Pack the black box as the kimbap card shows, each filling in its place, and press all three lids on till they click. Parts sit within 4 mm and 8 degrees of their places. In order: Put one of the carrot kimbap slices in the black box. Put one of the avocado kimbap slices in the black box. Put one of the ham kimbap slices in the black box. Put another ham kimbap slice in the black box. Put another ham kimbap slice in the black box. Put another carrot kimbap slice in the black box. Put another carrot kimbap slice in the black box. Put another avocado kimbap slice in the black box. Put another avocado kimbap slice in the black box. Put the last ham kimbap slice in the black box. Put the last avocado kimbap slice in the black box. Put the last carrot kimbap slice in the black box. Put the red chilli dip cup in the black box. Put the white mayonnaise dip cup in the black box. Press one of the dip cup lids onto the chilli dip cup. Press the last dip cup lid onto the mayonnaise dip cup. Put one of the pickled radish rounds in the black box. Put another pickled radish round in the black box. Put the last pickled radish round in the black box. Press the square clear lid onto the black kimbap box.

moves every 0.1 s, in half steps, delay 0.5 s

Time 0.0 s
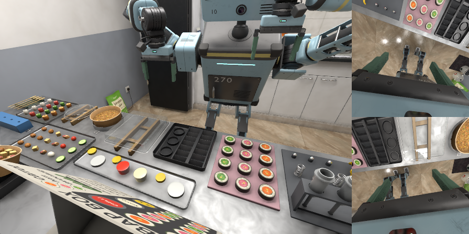C532 R480559417500600501405500531110e451498488 L581537398500600499405500531110e652507383

hold
B501498499
B504492496
B508484492
B511477488
B513472486
B515469485
B515468484
B514470484
B513473486
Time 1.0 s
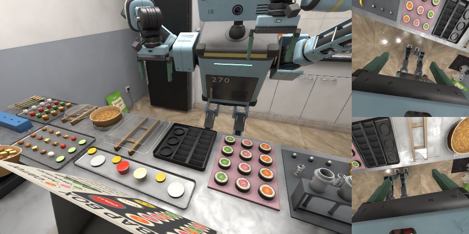C532 R474559418500600501406500533110e447498489 L574537398499600499406500533110e647507381

B511478489
B507485492
B504493496
hold
hold
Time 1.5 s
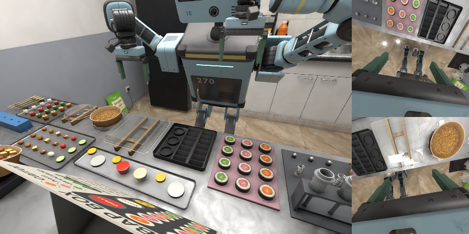C532 R450559422500600501408500539110e429498495 L550537396500600499408500539110e622507376

hold
hold
hold
hold
R497498501
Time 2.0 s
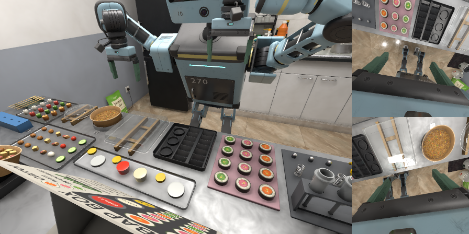C532 R443559424500600501408500540110e421498498 L542537396500600499409500540110e611507373

R494498503498502499500
R487496506498506499500
R483496509497508501500
R480494511497508501500e500502523
R477494515497510498500e500504528
R474492517495512497500e498508531
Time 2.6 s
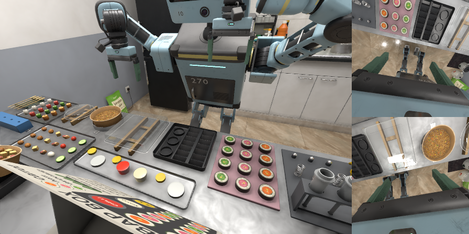C532 R443559424500600501408500540110e421498498 L542537396500600499409500540110e611507373

R468492518495512497500e496512535
R467494520495514497500e495516536
R468496523495514497500e494520538
R467498525495514497500e493524540
R466500526494516494500e492528542
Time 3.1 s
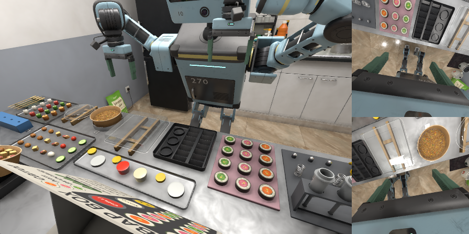C532 R438557427501600498412502547110e420499503 L542537396500600499409500540110e611507373

R468502527493516491500e492532542
R468504527493516491500e492536542
R470508527493514491500e491542539
R474512524494514490500e490546533
R479516520494512487500e489548531
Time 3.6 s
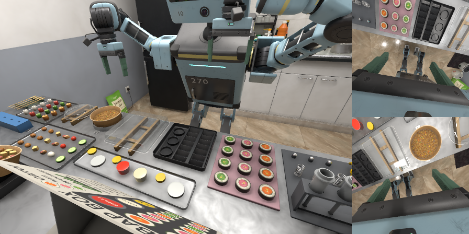C532 R429556433504600492419508558110e419504514 L542537396500600499409500540110e611507373

R484518516494510487500e488552525
R487522513494508487500
R493524508495506485500
R497526501495504485500e485556505
R502526497496502486500e481564496
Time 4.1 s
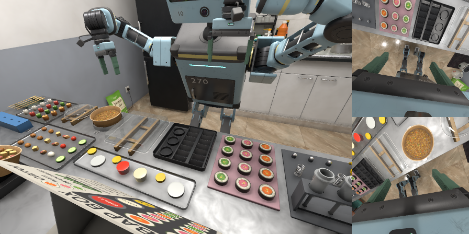C532 R421558440511598484429519568110e416516525 L542538396500600499409500540110e611507373

R506526490496500486500e482560487
R513526482497496489500e482556483
R518522478499494490500e481552470
R522520474499492490500e482544464
R527518470498490492500e484540460
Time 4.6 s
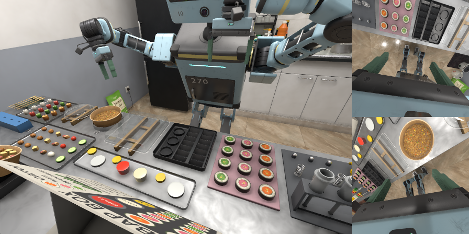C532 R418564443523595477438532571110e412531530 L542537396500600499409500540110e611507373

R530514469500488493500e485534454 Le500500500
R532510465502486497500e483526450
R535506460502484501500e483520441
R536504463502486501500e488512442
R535500467502486504500e490504446
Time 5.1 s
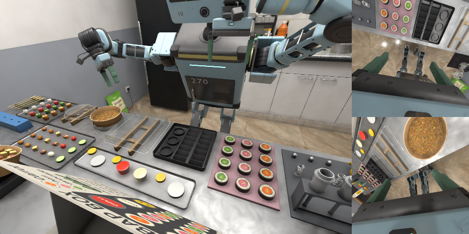C532 R422570438534591476439541568110e407546524 L542537396500600499409500540110e611507373

R535498467503484506500e492496442
R534496469504484509500e494490443
R531494472504486509500e497484445
R528490472503488511500e499480451
R526490476504488514500e502472450
